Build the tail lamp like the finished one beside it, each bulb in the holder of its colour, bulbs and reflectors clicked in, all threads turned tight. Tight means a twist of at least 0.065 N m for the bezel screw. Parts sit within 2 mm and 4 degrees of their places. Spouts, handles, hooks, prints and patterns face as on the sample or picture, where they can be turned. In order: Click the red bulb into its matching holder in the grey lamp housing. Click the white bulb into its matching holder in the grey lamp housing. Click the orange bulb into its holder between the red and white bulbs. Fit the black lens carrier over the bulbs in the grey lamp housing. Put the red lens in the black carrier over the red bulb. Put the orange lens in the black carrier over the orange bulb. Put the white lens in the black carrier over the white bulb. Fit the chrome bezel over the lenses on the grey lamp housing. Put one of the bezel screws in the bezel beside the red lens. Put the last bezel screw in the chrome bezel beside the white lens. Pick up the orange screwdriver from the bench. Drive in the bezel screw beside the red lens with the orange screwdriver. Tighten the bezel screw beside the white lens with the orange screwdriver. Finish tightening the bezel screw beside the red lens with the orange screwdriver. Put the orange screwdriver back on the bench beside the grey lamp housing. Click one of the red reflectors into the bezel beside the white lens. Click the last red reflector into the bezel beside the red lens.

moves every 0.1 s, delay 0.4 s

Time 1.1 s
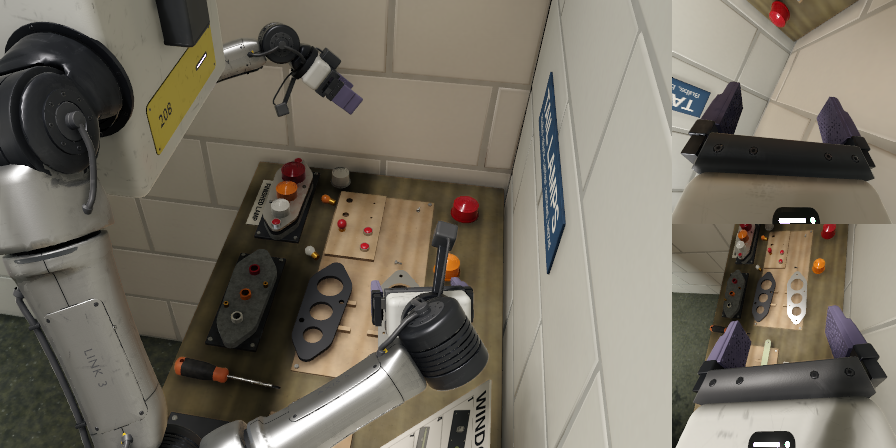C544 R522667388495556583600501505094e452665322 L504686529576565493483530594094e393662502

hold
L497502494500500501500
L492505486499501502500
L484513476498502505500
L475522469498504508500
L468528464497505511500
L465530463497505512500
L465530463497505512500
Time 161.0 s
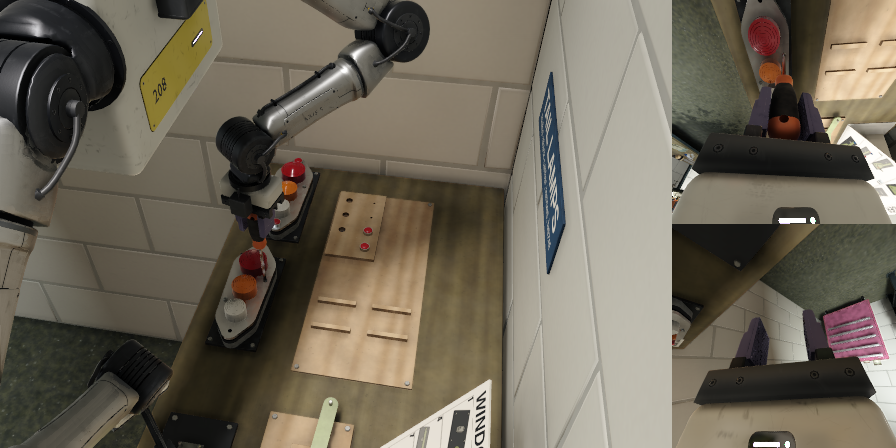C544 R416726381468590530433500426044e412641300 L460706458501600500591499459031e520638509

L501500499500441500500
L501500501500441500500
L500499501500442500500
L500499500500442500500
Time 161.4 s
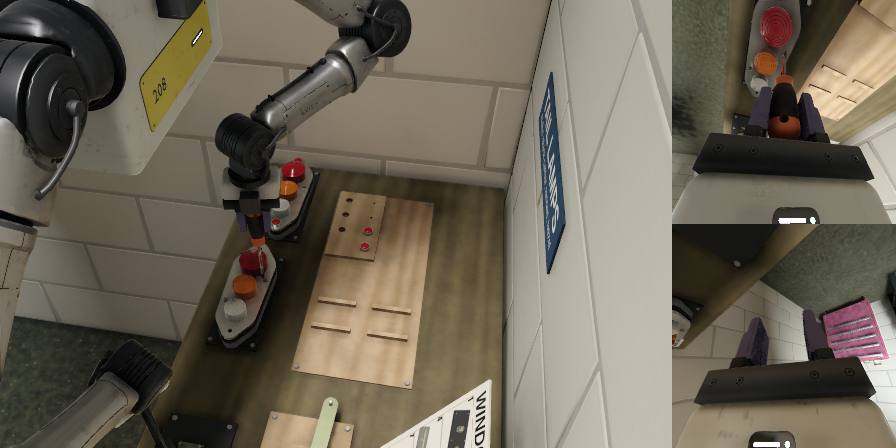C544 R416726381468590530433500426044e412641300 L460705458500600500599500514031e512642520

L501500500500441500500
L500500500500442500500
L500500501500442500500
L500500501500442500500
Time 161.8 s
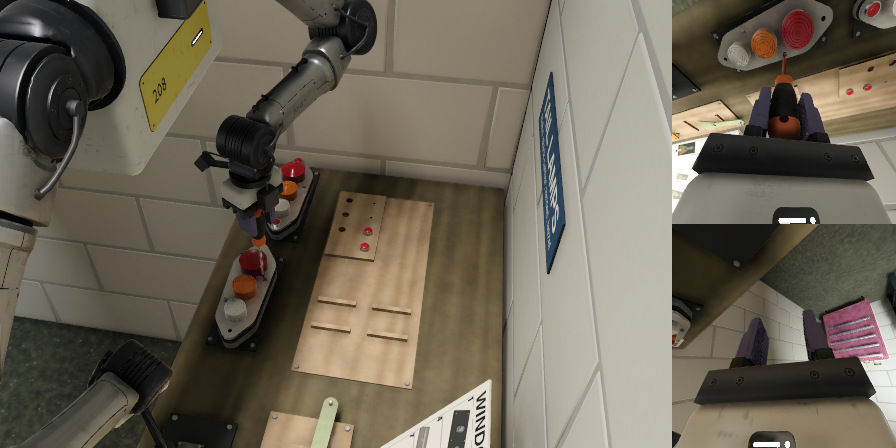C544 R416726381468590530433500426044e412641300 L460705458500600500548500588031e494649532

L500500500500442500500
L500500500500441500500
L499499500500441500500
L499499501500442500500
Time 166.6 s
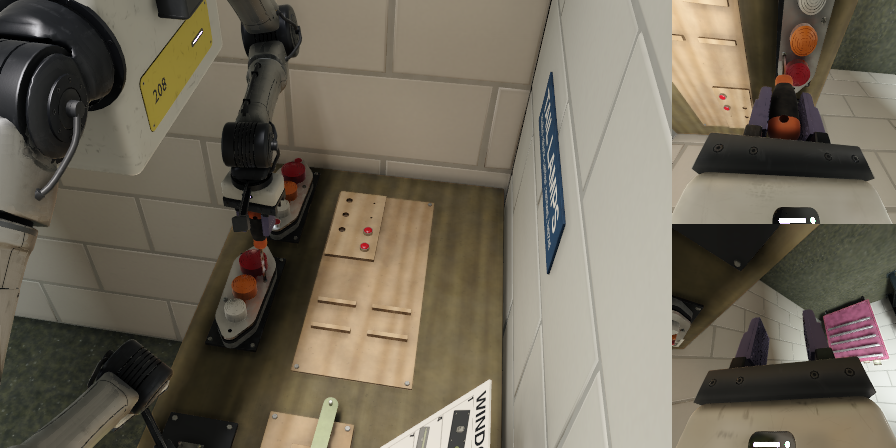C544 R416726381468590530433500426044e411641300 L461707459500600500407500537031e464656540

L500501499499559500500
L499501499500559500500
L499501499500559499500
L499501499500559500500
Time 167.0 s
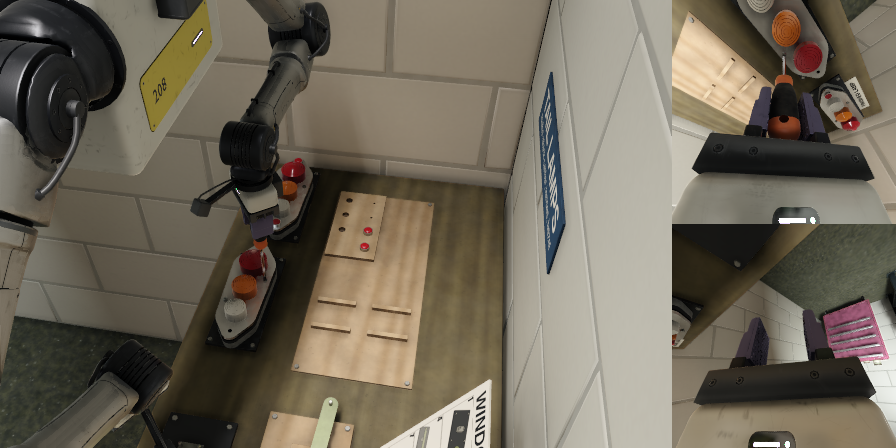C544 R416726381468590530433500426044e411641300 L461707459500600501464499593031e479653538

L499501500500558500500
L499501499500558500500
L499501500500558500500
L499501500500558500500
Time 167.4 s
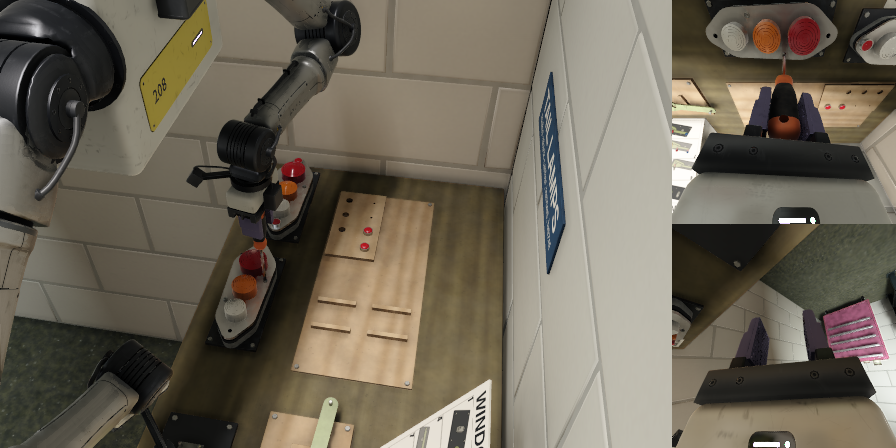C544 R416726381468590530433500426044e411641300 L461707459500600500545500589031e492650533

L499501500500559500500
L499501500500555500500
L500501500500536500500
hold
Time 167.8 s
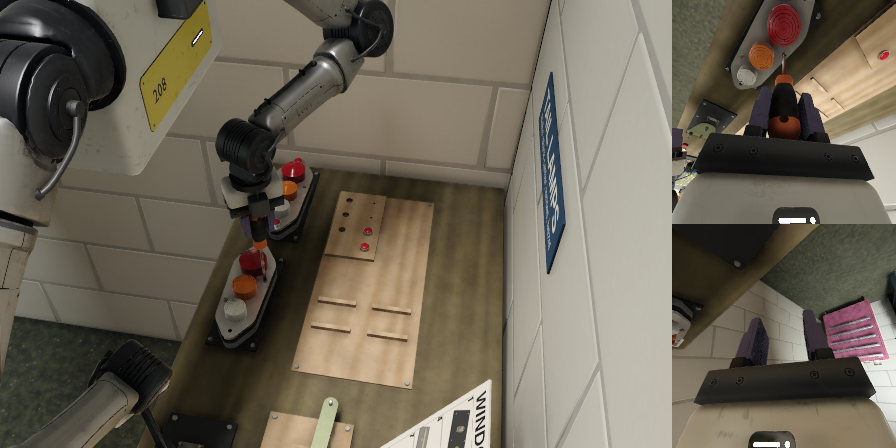C544 R416726381468590530433500426044e411641300 L460707458501600500598499517031e510643521

L500501500500502500500
hold
hold
L500497500500496500500
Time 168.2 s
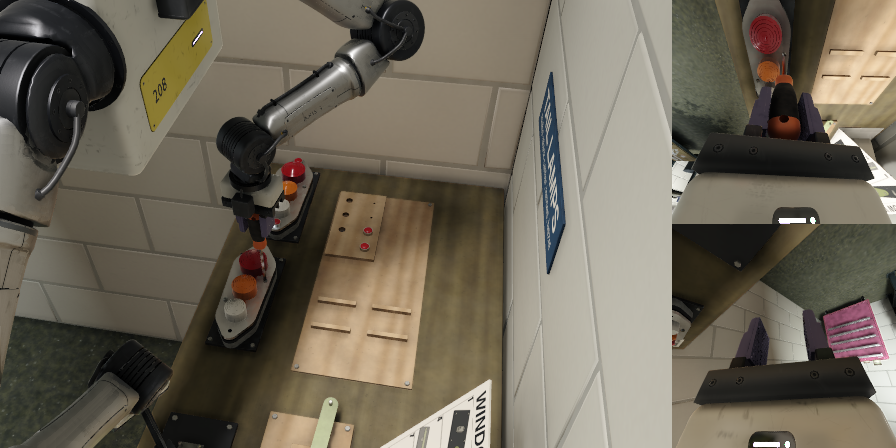C544 R416726381468590530433500426044e411641300 L460707458500600500594500466031e518639512

L500493500500489500500
L499493500500471500500
L499496499500453500500
L499499500500443500500
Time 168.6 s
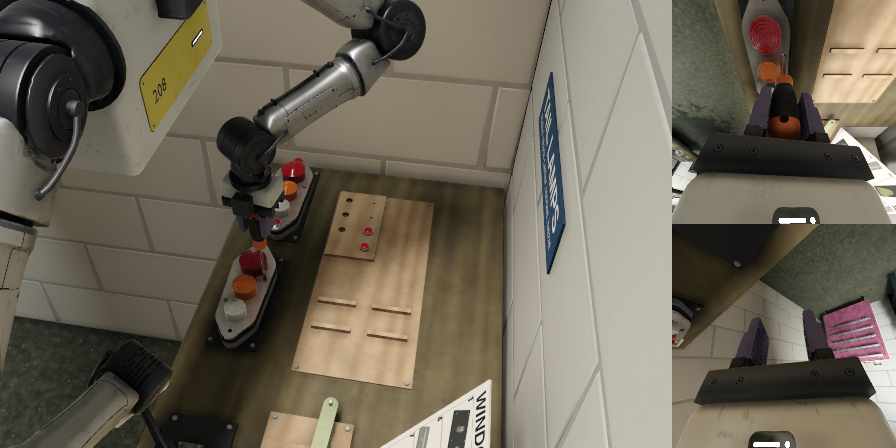C544 R416726381468590530433500426044e412641300 L460707459500600500594500465031e519638511

L501500500500442500500
L501500500500441500500
L501500500499441500500
L500500500499442499500
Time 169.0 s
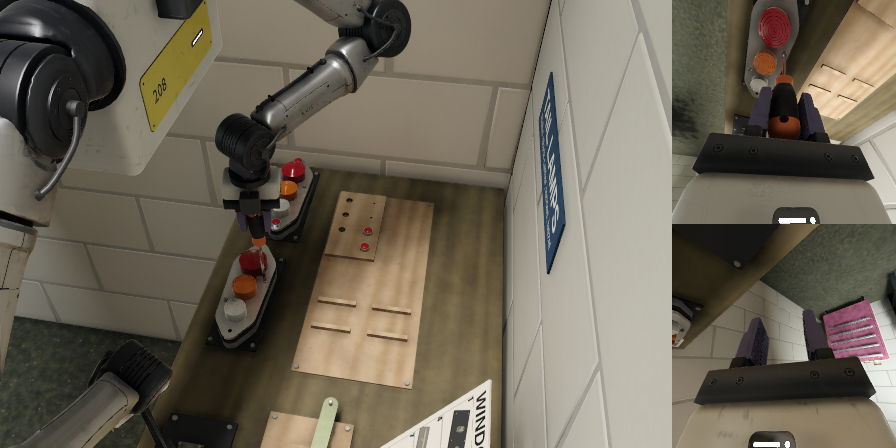C544 R416726381468590530433500426044e412641300 L460705458500600500599500512031e513641518

L501500500500442499500
L500499500500442500500
L500499501500442500500
L500500501500441500500
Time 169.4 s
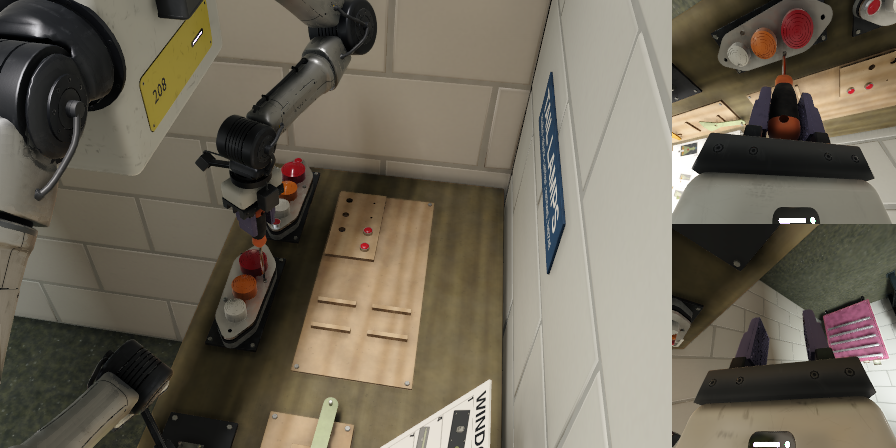C544 R416726381468590530433500426044e412641300 L461705458500600500558500581031e499647530

L500500500500441500500
L500500500500442500500
L500499501499442500500
L500500501499442500500
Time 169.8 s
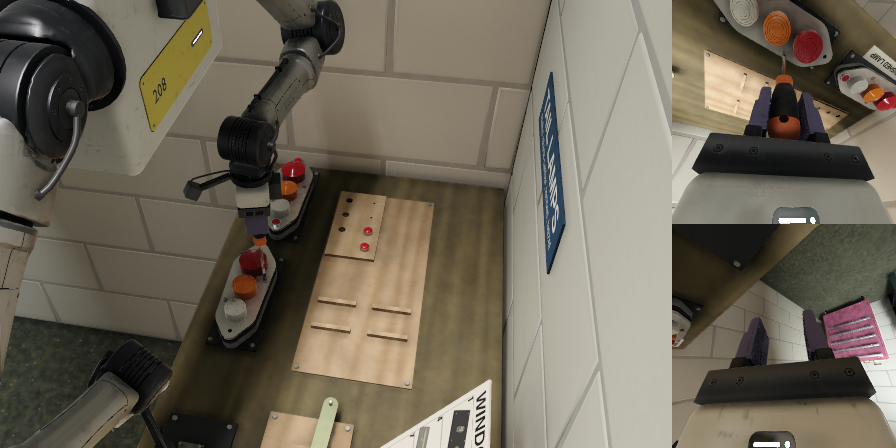C544 R416726381468590530433500426044e412641300 L461705459500600500479500598031e485651536

L499500501500442500500
L499500500500442500500
L499499499500441500500
L499499500500441500500
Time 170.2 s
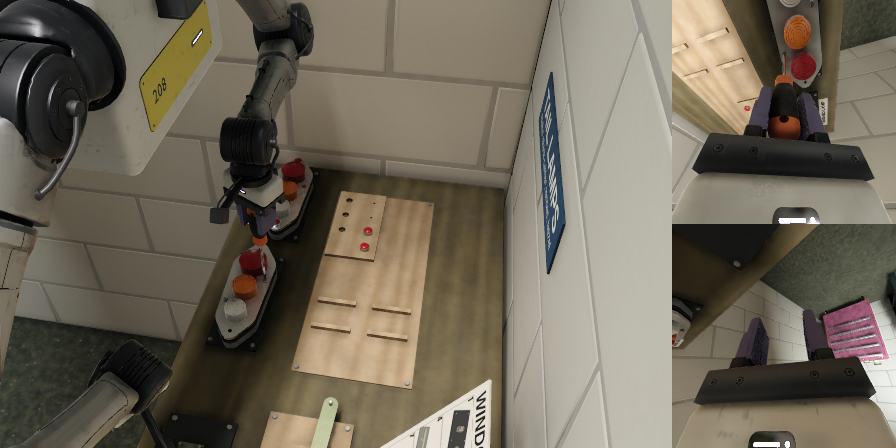C544 R416726381468590530433500426044e412641300 L461705459500600500414500551031e471654540

L499500500500441500500e461504495
L500500500500442500500
L500500499500442500500
L499499499500442500500
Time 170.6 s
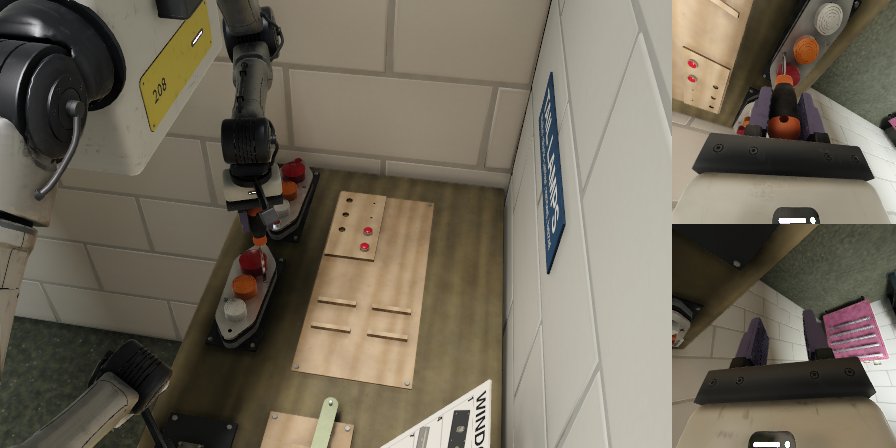C544 R416726381467590530433500426044e412641300 L460705459500600500404500471031e455657541

L499499499500441500500
L500499500500442500500
L500500499500442500500e450497474
L500500499500442499500
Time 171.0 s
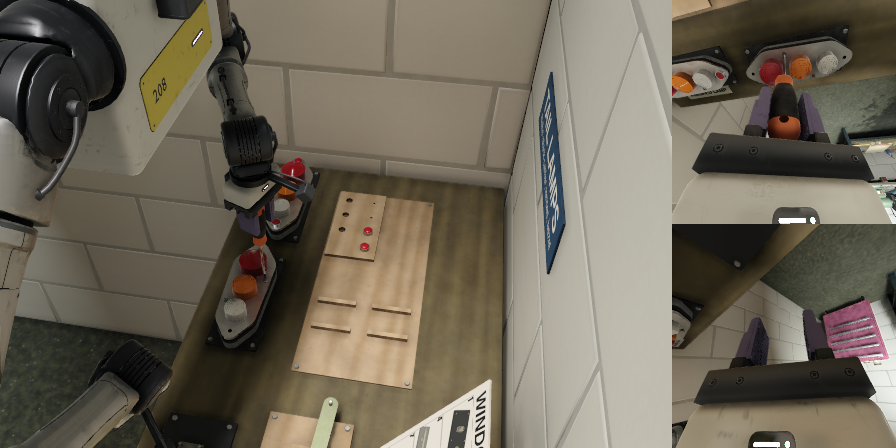C544 R416726381468590530433500426044e412641300 L460705459500600500457500410031e438658538

L500500499500441499500
L500499499500442500500e452493457
L500499499500446500500
L501499499500465499500
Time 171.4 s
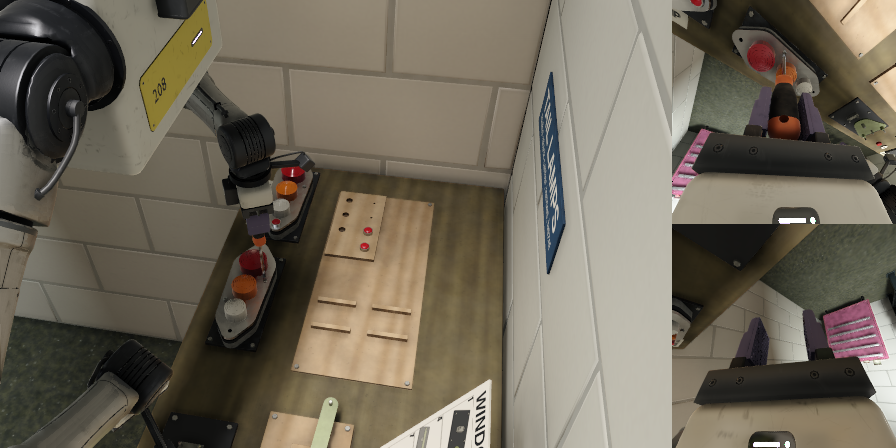C544 R416726381468590530433500426044e412641300 L460705459500600500547500412031e412657525

L500500500500485499500
L501500501500498500500
hold
L500499499
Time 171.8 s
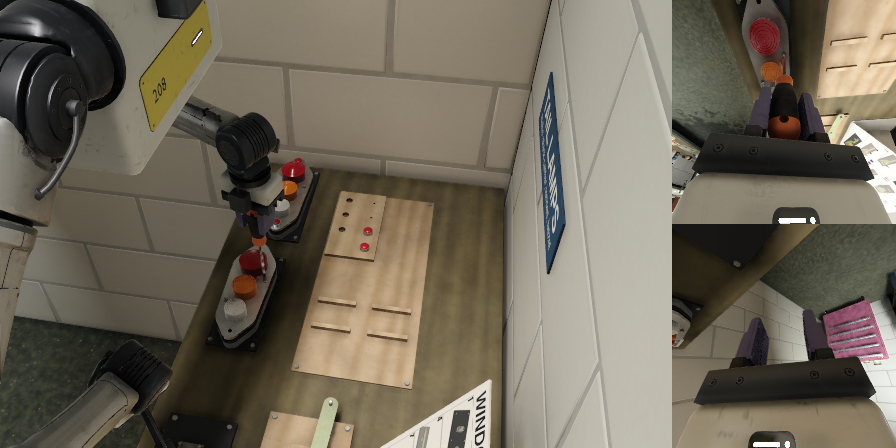C544 R416726381468590530433500426044e412641300 L460705459500600500592500461031e398655511

hold
L500501499
L500503498
L500505498
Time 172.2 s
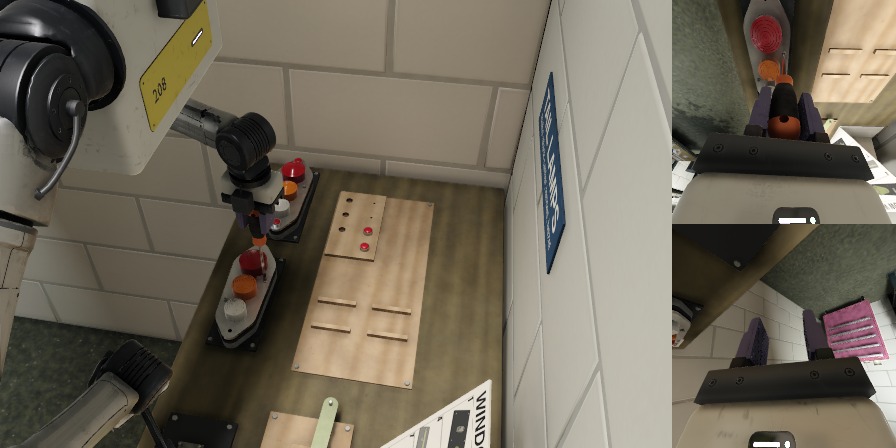C544 R416726381468590530433500426044e412641300 L460705459500600500594500466031e395654508

L500506499500504500500
L500504500500523500500e519506523
L500502499499541500500e534508539
L500501500499541500500
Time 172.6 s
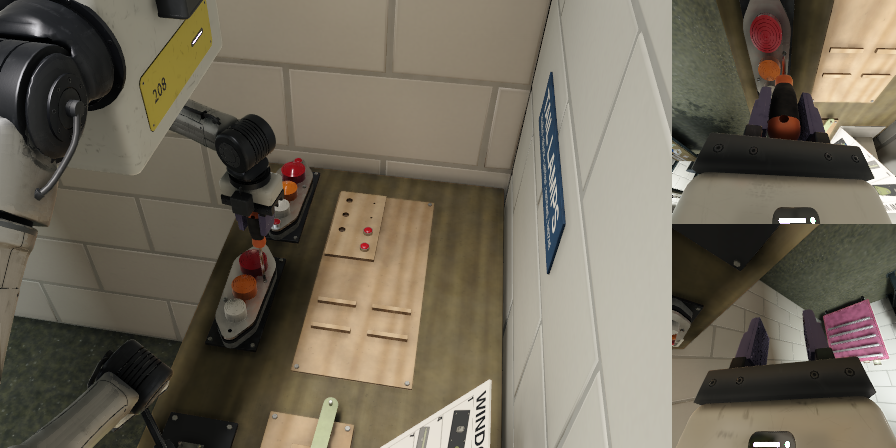C544 R416726381468590530433500426044e412641300 L460706458500600500594500466031e395654507

L499501500499529500500
L499501499499522499500
L500501499499520500500
L500501499499520500500
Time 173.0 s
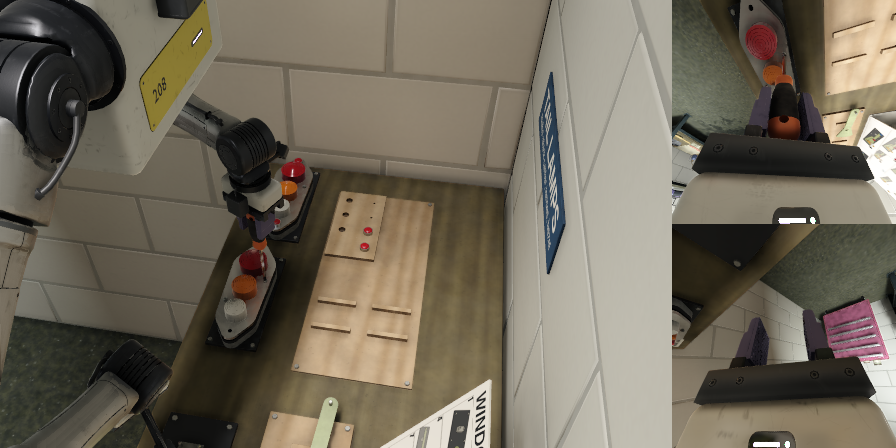C544 R416726381468590530433500426044e412641300 L460707458500600500571500430031e405657518

L500501499500520500500
L500501499499520500500
L500501500499520500500e520502514
L500501500499519500500
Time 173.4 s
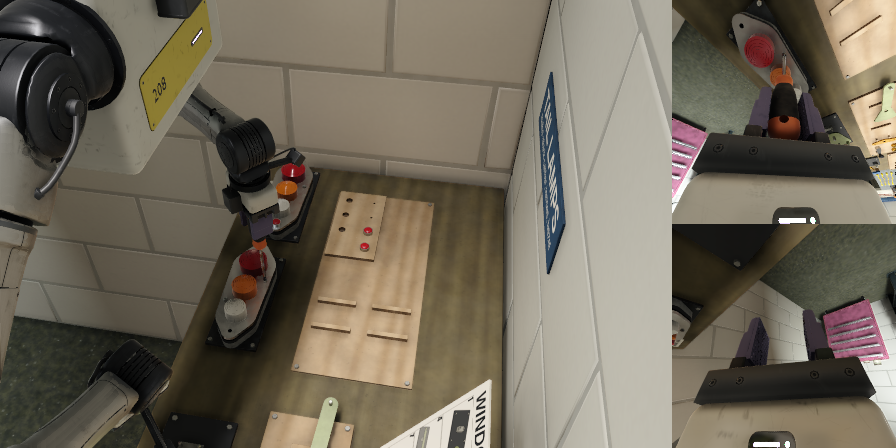C544 R416726381468590530433500426044e412641300 L460707458500600501548501412031e412658524

L500501499499519500500
L500501499499520500500
L500501499499523500500
L500501499499535500500
